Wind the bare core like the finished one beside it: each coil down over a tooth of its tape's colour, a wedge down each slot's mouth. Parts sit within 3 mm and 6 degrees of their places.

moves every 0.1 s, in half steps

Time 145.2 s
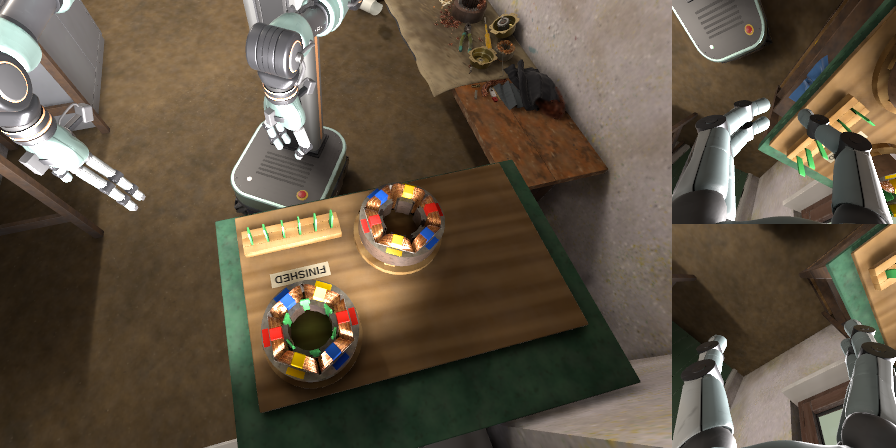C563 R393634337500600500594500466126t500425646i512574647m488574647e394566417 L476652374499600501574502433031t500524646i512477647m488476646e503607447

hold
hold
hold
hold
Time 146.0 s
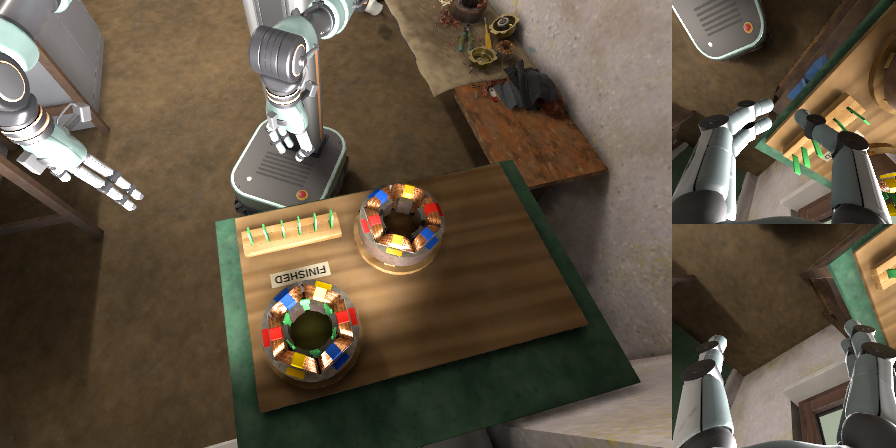C563 R392634338500600500594500466126t500425646i512574647m488574647e394566417 L478652371498600501575502434023t500520645i512481646m488479646e506607445

L553498433497490508500t500498500m500504500
L565500420497488508500t500497500i500502500m500501500
L569500417497488508500t500499500i500501500m500502500
L562504424497488508500
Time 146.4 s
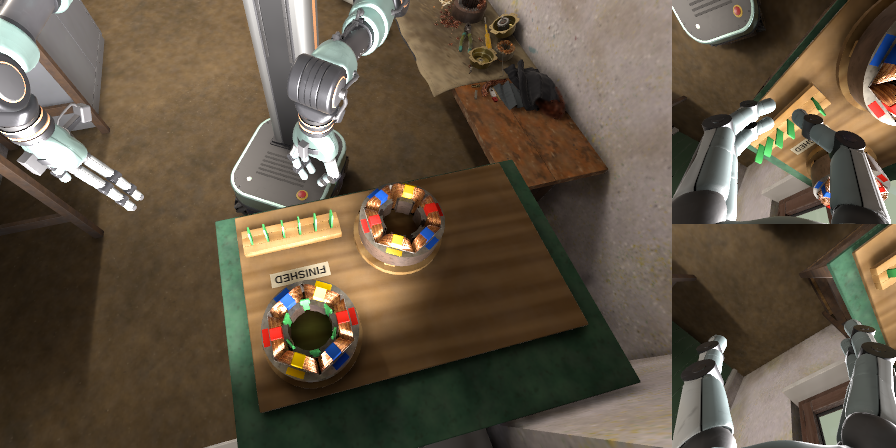C563 R393634337500600500594500466126t500425646i512574647m488574647e394566417 L491652353492600499580506441018t500517645i512483647m488481646e523602430

L551510437497490508500t500501500
L537518454497492506500
L528524467498494504500
L516528482498494504500
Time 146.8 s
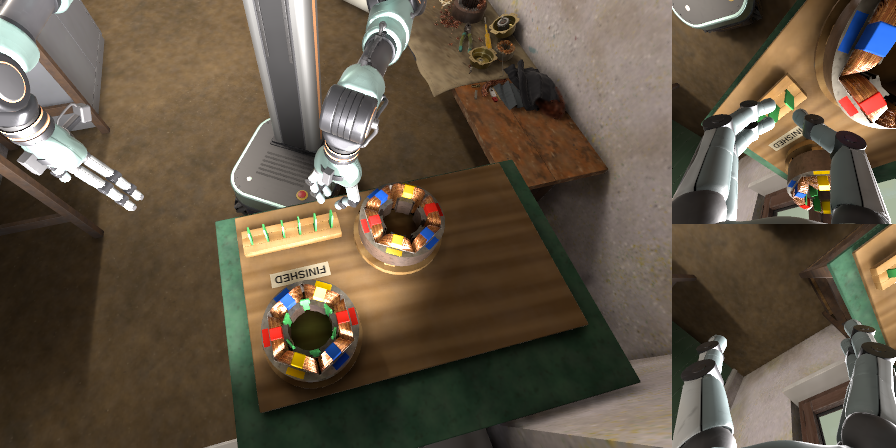C563 R393634337500600500594500466126t500425646i512574647m488574647e394566417 L499657343488599498583509445019t500518645i512483647m488482646e529598422

L507526491
L502518500
L500508502
L498502504
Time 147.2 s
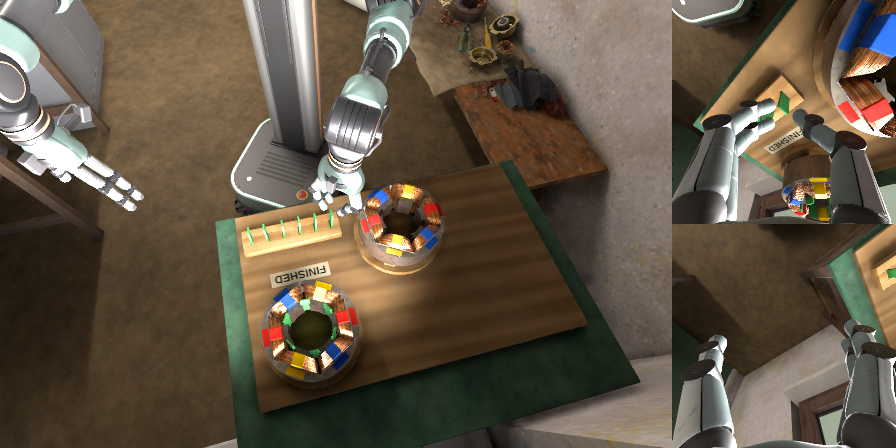C563 R393634337500600500594500466126t500425646i512574647m488574647e394566417 L500661343488599497584509446019t500518645i512483647m488482646e528598421

hold
hold
L500498502
L500500502t500496500i500504500m500503500
L500504504500502502500t500495500i500505500m500504500
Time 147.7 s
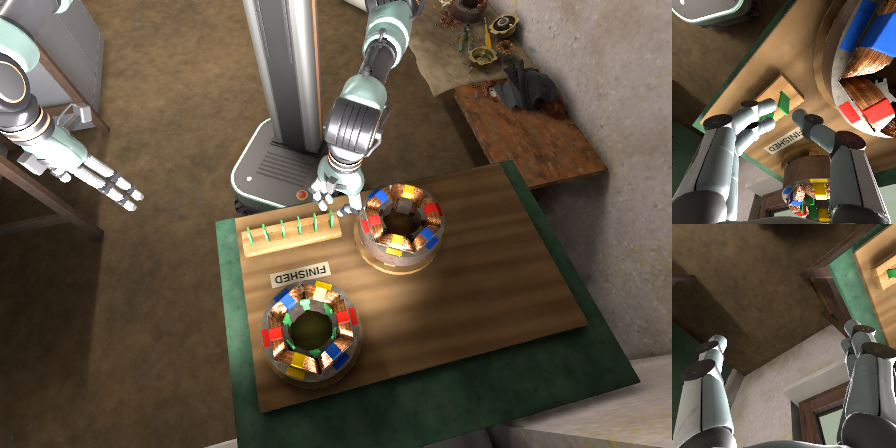C563 R393634337500600500594500466126t500425646i512574647m488574647e394566417 L499661343487599497584509446016t500517645i512484647m488483646e528598421

L497510506499502506500i500505500
L497516506497502506500t500495500i500505500m500504500
L498522504t500495500i500505500m500504500
L498520504t500495500i500505500m500504500
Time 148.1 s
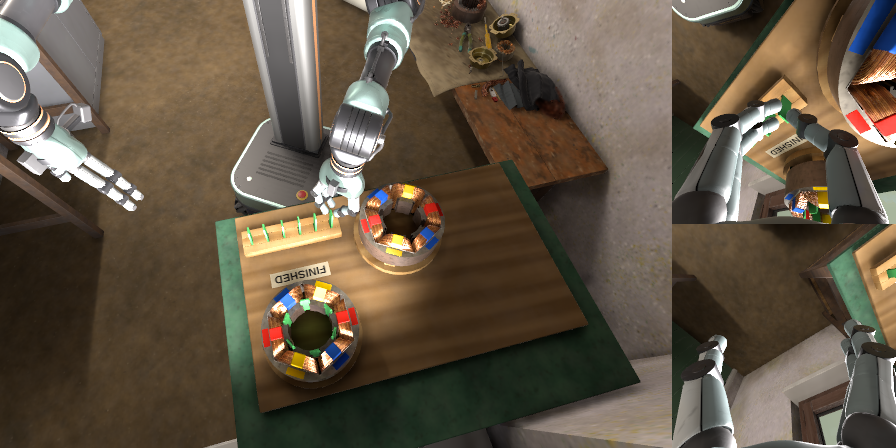C563 R393634337500600500594500466126t500425646i512574647m488574647e394566417 L499666343484599497583511445005t500511645i512490647m488488646e528598422

L498514502t500495500i500506500m500504500
L498506502t500495500m500504500
L500500502m500504500
L500498502m500504500
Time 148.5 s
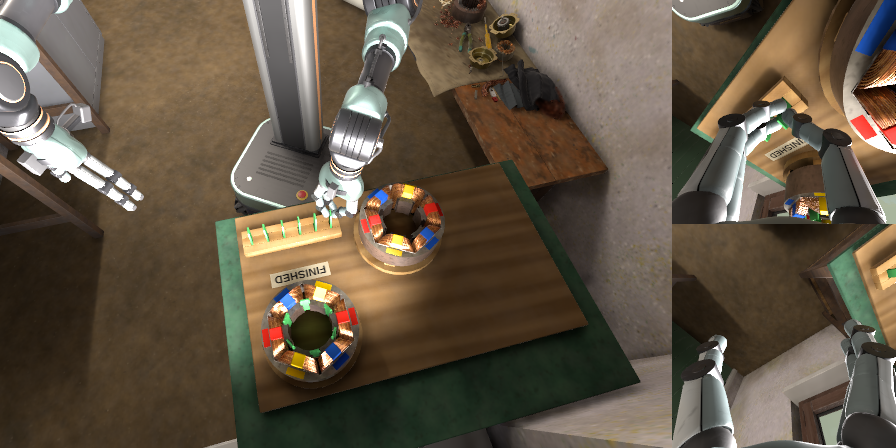C563 R393634337500600500594500466126t500425646i512574647m488574647e394566417 L499667343484599497583511445000t500506646i512495647m488491647e527598422

Lt500497498i500503498m500502499
Lt500493496i500506497m500505497
Lt500490495i500508496m500507496
hold
